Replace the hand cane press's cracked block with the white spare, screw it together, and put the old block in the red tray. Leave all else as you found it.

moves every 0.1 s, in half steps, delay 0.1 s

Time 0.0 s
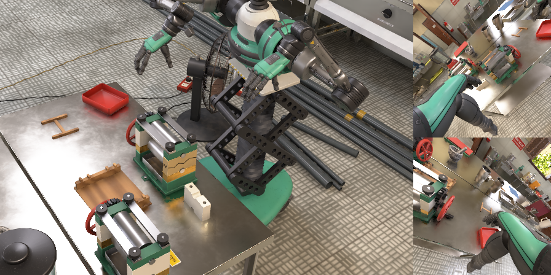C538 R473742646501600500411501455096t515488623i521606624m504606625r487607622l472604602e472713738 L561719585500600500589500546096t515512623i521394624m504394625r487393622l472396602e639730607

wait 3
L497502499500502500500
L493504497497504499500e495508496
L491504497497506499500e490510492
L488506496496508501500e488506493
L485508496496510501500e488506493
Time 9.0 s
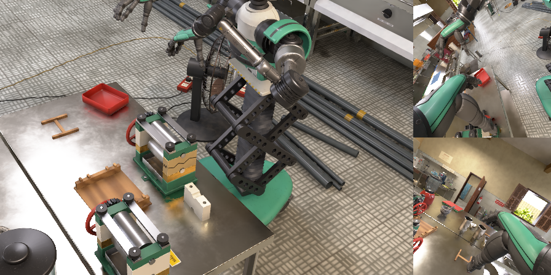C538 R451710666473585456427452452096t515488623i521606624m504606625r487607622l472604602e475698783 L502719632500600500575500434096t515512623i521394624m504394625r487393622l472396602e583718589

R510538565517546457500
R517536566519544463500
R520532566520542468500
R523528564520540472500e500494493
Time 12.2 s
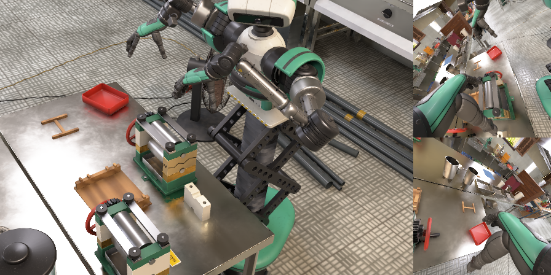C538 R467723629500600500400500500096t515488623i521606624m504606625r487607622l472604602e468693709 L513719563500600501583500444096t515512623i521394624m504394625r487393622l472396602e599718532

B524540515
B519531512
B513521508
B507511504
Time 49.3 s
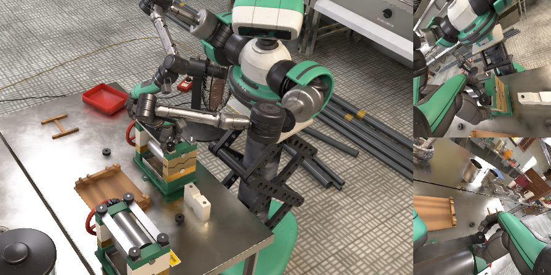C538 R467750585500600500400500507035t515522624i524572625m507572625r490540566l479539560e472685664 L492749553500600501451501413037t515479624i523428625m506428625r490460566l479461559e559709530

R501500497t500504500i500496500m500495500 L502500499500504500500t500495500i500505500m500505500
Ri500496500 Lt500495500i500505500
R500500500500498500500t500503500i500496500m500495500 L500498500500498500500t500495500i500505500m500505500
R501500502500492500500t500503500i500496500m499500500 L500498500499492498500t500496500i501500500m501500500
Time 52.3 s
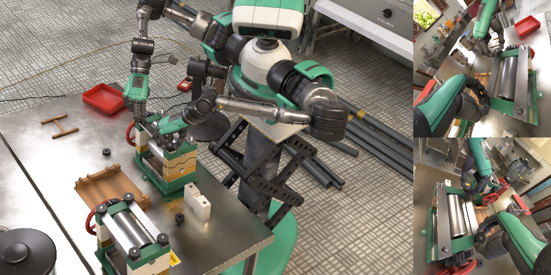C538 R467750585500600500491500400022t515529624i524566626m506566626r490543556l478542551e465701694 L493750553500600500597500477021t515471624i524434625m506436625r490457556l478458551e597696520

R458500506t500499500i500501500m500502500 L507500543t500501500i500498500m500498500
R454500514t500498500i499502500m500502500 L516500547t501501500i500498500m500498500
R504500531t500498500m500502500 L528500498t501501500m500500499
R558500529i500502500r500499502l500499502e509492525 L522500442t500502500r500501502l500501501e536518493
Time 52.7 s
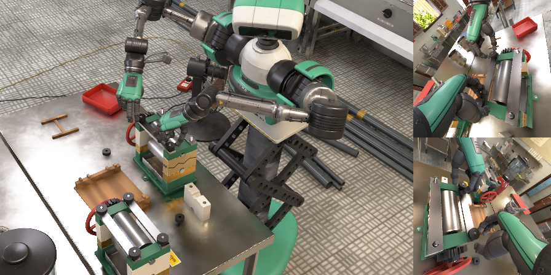C538 R461750588501600500491500400028t515526624i523571626m506569626r490543556l478542551e465703696 L495750557501600500597499477027t515473624i524432625m506431625r490457556l478458551e599696520

R585498491l500498504 L490500420t500502500m500501500e504514495
R573500459i501486498 L463502441m499509498l500501501e467502500
R518502447503496498500i499486498r500500502 L455500504i498507499r500500502l500500501e447490506
R448498465i500497499m501495498r500499503l501500502 L473498561i499502499m500501500l501502503e457478512
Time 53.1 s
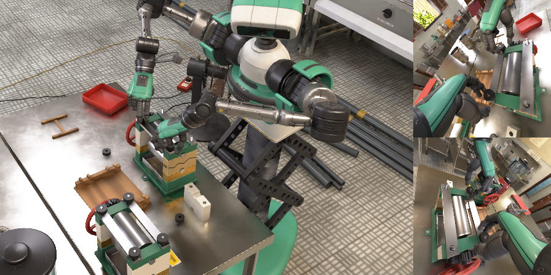C538 R472750584500600500491500400030t515525624i524569625m506571626r490542558l478540554e465700691 L491750547501600500597499477029t515475624i524430626m506432625r490458558l478459552e595697520

R418500511m501499499r500499505l501499502 L510496584i499500500m500499501r500503504l501501505e498476508
R434500546t493504500i500502501r500498503l501500502 L543498558r500503504e533488502
R491500556t490508499r500500502 L547500495t508493500
R555502536t496504499r500500502l500500502 L527502439t502498500r500500502l500500502
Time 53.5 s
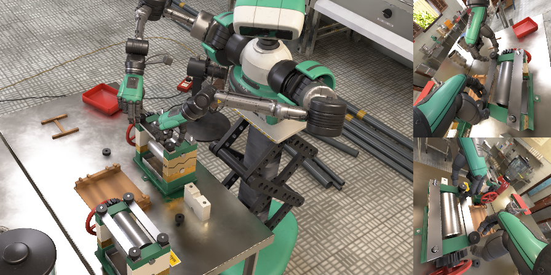C538 R461750589501600500491500400031t516524625i523572626m507569625r490540563l479539557e466702696 L495750558501600499597499477030t515475624i523431625m506431626r490461563l478460557e599695521

R584500490t499501499 L489502418r500500502
R573502459i502486498 L463504441m499507498
R519502449t500499500i500485497m501494499e492484445 L457500504i499506499r500499501l501500501e449486507
R450498468i500497499m500496499e494496466 L474496563r500499501e458474513
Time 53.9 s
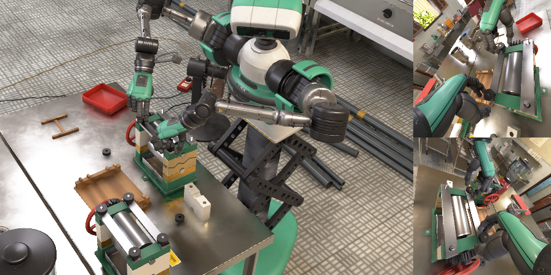C538 R472750584500600501491501400029t515526624i524569625m506571625r490540565l478539558e465700691 L491750547501600500597499477029t516475624i523430626m506431625r490461564l478461558e595696520

R420500510i500501500m500499500r500500501l500500501 L512496583r500499501e495474511
R436500545 L543500558i500499500l500500501
R491500556t490508499 L546500493t506493499i500499500r500500501
R555502536t497503500 L528502438t501498500
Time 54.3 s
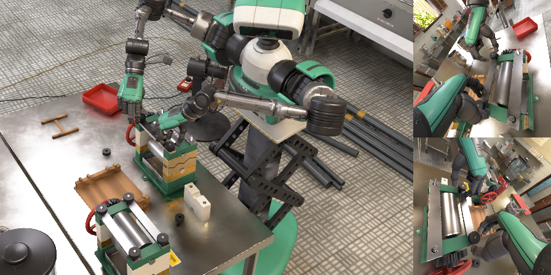C538 R461750587501600500491501400030t516523624i524568625m506569625r490540566l478539559e466702696 L495750559501600499597499477030t515476624i523431625m506432625r490460565l479461559e599695521

R584500490t499501500i500497500 L489500418
R575502458i502486499 L464502442e467502500
R519502449i500485499m501494499e492484445 L457498507i499507499e446482509
R450496468t501500500i500497500m501496499 L474496563i500502500e458474513
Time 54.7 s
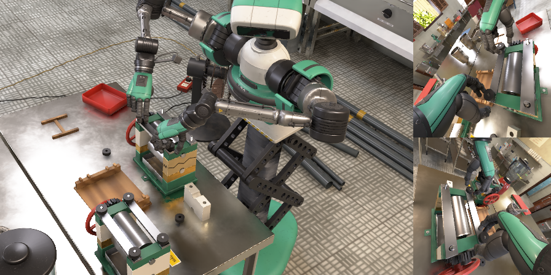C538 R471750582500600501491501400028t514525624i524567625m506570625r490540566l478539559e465700691 L490750548501600500597499477029t515475624i524431625m506431625r490460566l479461560e595696520

R418498511i500501500m500499500 L511496582e497476509
R436500545t494504499i500503500 L542500556
R493500555t490508499 L546500493t507493499
R556502535t496503500 L528502438t502498500
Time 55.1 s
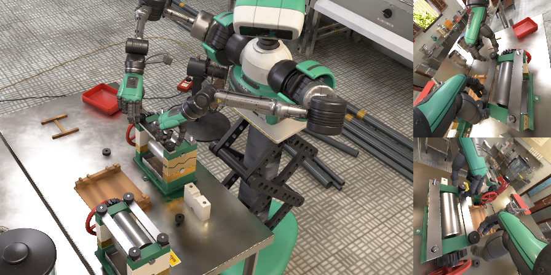C538 R461750587501600500491500400030t516524624i524568625m506569625r490540566l478539559e466703696 L495750559501600499597499477030t515476625i524431625m506431625r490460566l479461560e599694521

R584500490t499501500 L491500417t499500500
R573500459i501486499e495476456 L464502442t499501500e467502500
R517502450i500486498e492482445 L456500505i498506499e444482510
R450496468i500497500m501496499 L474496563
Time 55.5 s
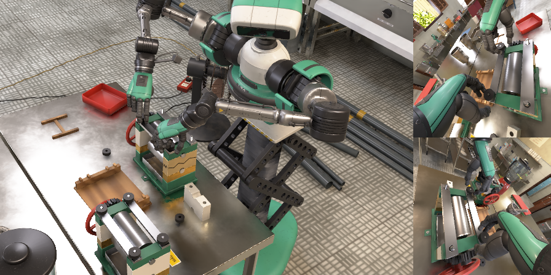C538 R471750582500600501491501400028t515526624i523568625m506569626r490540566l478539559e465700691 L490750548501600500597499477029t515475624i524431626m506431625r490460566l479461560e595695521

R418500511t500499500i500501500m500499499 L511498582
R435500543 L542498556t505497500
R490500554t490508499m500501500 L546500493t506493500
R556502535t497503499 L528500438t501498500e547520491
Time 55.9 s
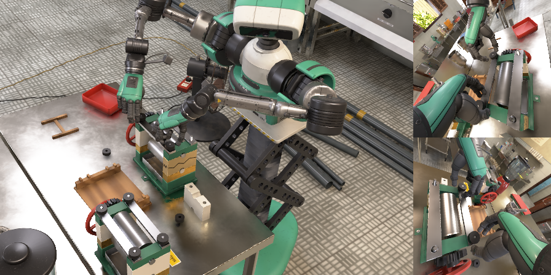C538 R461750588501600500491500400030t515524624i523571626m506568625r490540566l478539559e465703696 L495750558501600499597499477030t515476624i523431625m506431625r490460566l479461560e599694521

R585498491t499501500e503480493 L489500418e504514495
R574500460i502487499 L463502441e467500500
R517502450t501500500i500486498m501493499 L457500504i499506499
R449498467i500497499m501495499 L474496563
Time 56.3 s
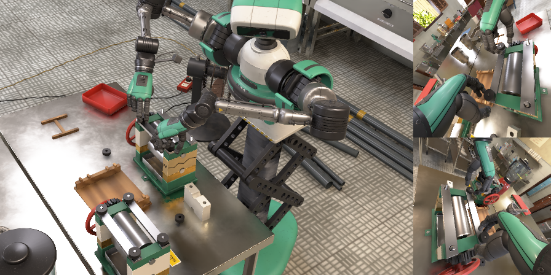C538 R471750582500600501491501400029t515525624i523568625m506570625r490540566l478539559e465700691 L490750548501600500597499477029t515475624i523431625m506431625r490460566l479461560e595695521

R420500510i500501500m500499500 L510498584
R435500543t494504500 L541498559i500499500
R491500556 L548500492t506492499e556508494
R555500536t496503499e512494536 L528500438t501498500
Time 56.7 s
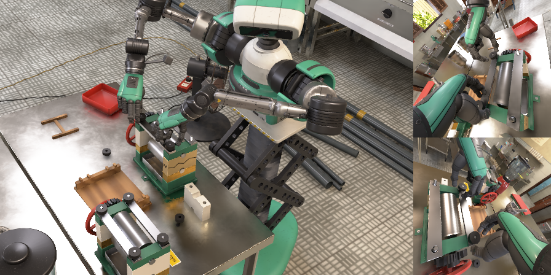C538 R460750587501600501491501400029t516524625i523568625m506568625r490540566l478539559e465703696 L495749559501600499597499477030t515476624i523431625m506431625r490460566l479461560e599693521

R585498491t499500500 L489500418
R575500458i502487499 L463502441
R519502449i500485498 L457500504i499506499
R451498465t501500500i500497500m501496499 L474496563i500502500
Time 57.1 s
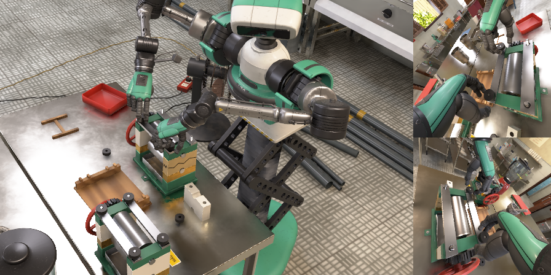C538 R471750582500600501491501400029t514524625i523568625m506570626r490540566l478539559e465700691 L490750548501600500597499477029t515475625i524431625m506431625r490460566l479461560e595695521

R418500511i500501500 L511498582e497478509
R434500546t494504499 L542500556e535486503
R491500556t490509499 L546500493t507493499e558508493
R556498535t497504499 L528500438t502498499e546524489
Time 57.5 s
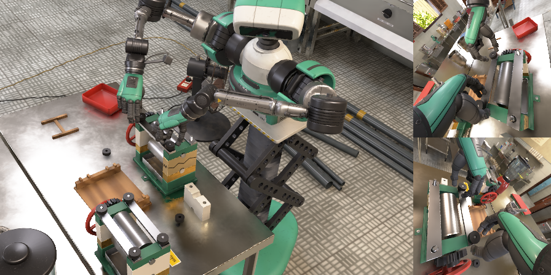C538 R460750587501600501491501400030t516523625i523568625m506568625r490540566l478539559e465703696 L495750559501600499597499477030t514476625i524431625m506431625r490460566l479461560e599693521

R586498489t499501500e504480492 L489500418e506518491
R575500458i502487499 L464502442t499501500
R520502451t500499500i500485498m501495499 L457498504
R464498467i500497500m501497499 L473498549
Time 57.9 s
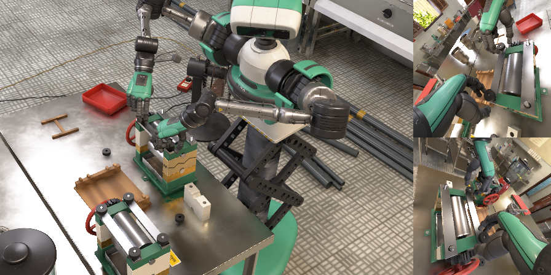C538 R472749584500600501491501400029t515525624i523569625m506570625r490540566l478539559e465700691 L491750547501600500597499477029t515475624i524431626m506431625r490460566l479461560e595694521

R461500507i500501500 L503498541
R480500532 L524500515t503497500
R493500526t492505499 L523500502t506494500
Rt496504499m499500500 Lt504495500
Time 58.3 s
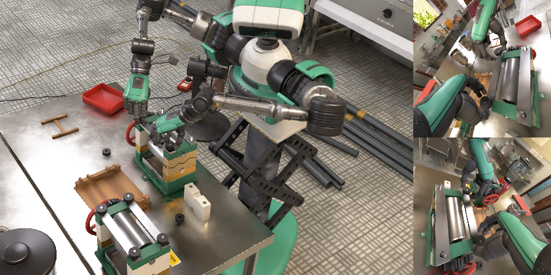C538 R467749585501600501491501400030t516523624i523568625m507568625r490540566l478539559e465702693 L492749553501600500597499477031t514477624i524431625m506431625r490460566l479461560e597694521

Rt499501500 Lt501499500
Rt501500500
R501500502 Lt499501500
R499500503 L499500503
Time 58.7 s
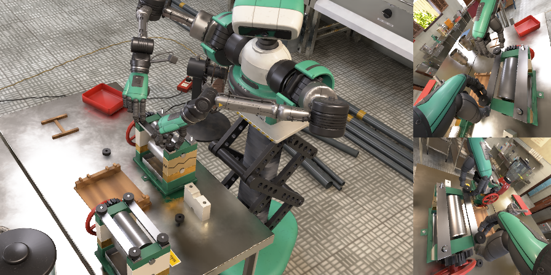C538 R467749585501600501491501400028t515525624i523569625m506569625r490540566l478539559e465702693 L493749553501600500597499477029t516475624i524431625m506431625r490460566l479461560e597694521

R473498503 L505500526e501488504
R448498505 L513500552e498480508
R476500521 L522498522e517496501
R533500536 L531500463e542518491
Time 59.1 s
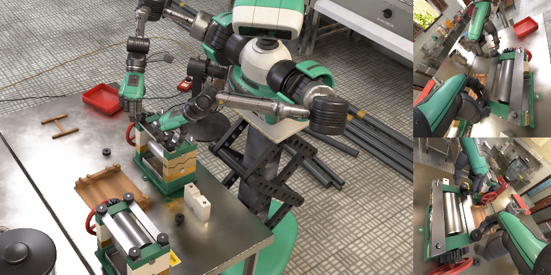C538 R461750587501600501491501400028t515525624i523569625m506569625r490540566l478539559e465703695 L495749558501600499597499477029t515475624i524431625m506431625r490460566l479461560e598692522

R575498512 L506500426e521522491
R589500472e499474469 L471502421e485512496
R546502450i501483499 L455502468m500509498
R480500451i500493499m502492498 L461496535i499504499m500502500
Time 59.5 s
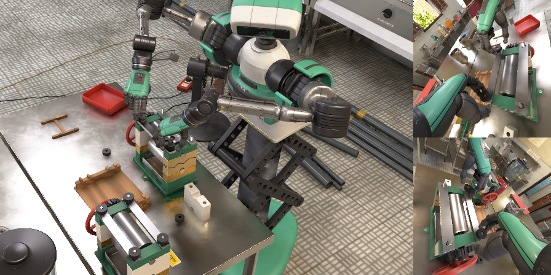C538 R472750585501600500491501400031t515525624i523571626m505572626r490540566l478539559e465700692 L491750547501600500597499477030t515475624i524430626m506431625r490460566l479461560e596695521

R430498489i500499500m501498500 L493496577i500501500
R420500531t498501500 L530498578m500499500e517478508
R459500554t490506500i500502500 L549500530t508494500m500499500
R529500551t493506499m500501500 L542500462
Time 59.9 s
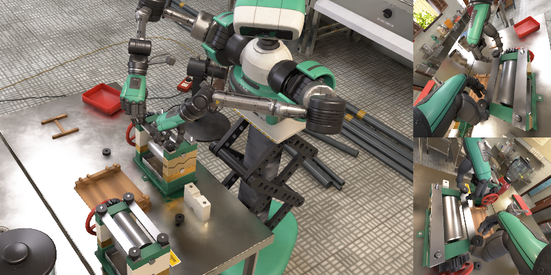C538 R461749585501600501491501400031t517522625i523568625m507568625r490540566l478539559e465703694 L494749559501600500597499477031t514477624i524432625m506432625r490460566l479461560e597691522

R575498512t498502500e507490514 L510500421t501499500
R589500472t500501500i501491499e500474471 L472502418
R547502452t501499500i500483498 L456502469t499500500m499509498
R478500452i500494499m501492498 L459498539m500502500e446480512
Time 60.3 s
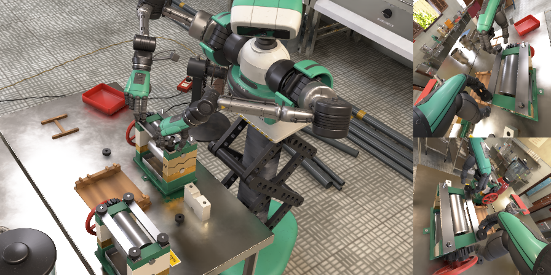C538 R472749585501600501491501400030t514525624i524570625m506572626r490540566l478539559e465700692 L492749546501600500597499477031t516475624i524430626m506430625r490460566l479461560e596695521

R452500486i500500501m500498500 L490496579e474470515
R472502526i500502501 L529498577e517478508
R489502534t492505499 L549500527t509492500e550500496
R498500518t494506499 L546500460e557522489
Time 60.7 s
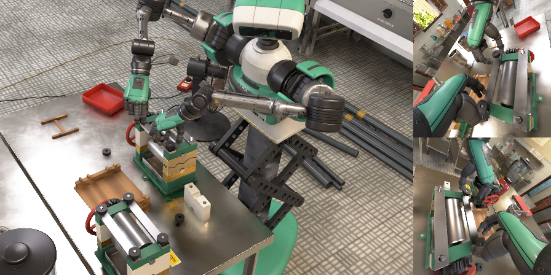C538 R466749585501600500491501400030t516523624i524568626m506569625r490540566l478539559e465702693 L495749559501600499597499477030t514476625i524431626m506432625r490460566l479461560e597691522

Rt499502500 L509500422t501499500e528524488
L468504418e482512495
Ri500498499 L451506465m498512497
L456500534i498507499m500503499
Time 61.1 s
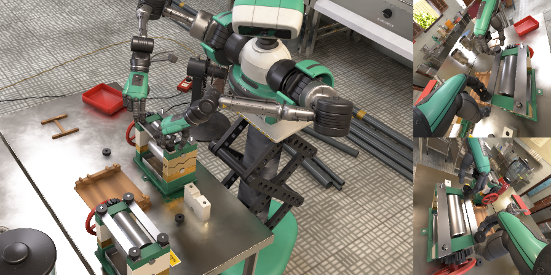C538 R466749586501600501491501400029t514525624i524569626m506569626r490540566l478539559e465702694 L492749547501600500597499477031t516475625i525429626m506430626r490460566l479461560e596694521

L492496575i499501500
Ri500501500 L535496578m500499501e517478508
L554496531t510492500i500499500m500499500e545496499
L546498465t505493499m500499500e554518491
